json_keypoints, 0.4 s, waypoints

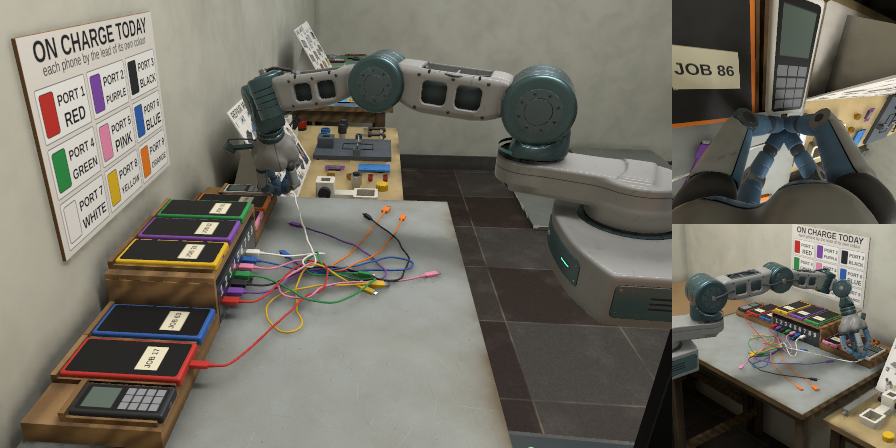R 704 -342 53, -2 -43 -90, -59 -72 36, 2, tips 0 -12 155, 12 0 155, 0 9 154, -9 0 154. Base. Camera 433 862 530, 11 -90 -42, -99 -12 0
{"arm": {"points": [707.1, -290.3, 160.9, 710.8, -334.0, 48.7, 698.0, -349.6, 56.4], "thumb": [0.0, -12.0, 155.2], "index": [12.1, 0.0, 155.5], "middle": [0.0, 8.6, 154.2], "ring": [-8.8, 0.0, 153.7]}, "base": [0.0, 0.0, 0.000]}

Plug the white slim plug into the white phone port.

{"arm": {"points": [707.4, -287.5, 159.0, 718.3, -331.9, 47.6, 706.2, -346.5, 54.0], "thumb": [0.0, 8.7, 142.4], "index": [-19.1, 0.0, 132.2], "middle": [0.0, -19.2, 132.6], "ring": [18.3, 0.0, 133.3]}}
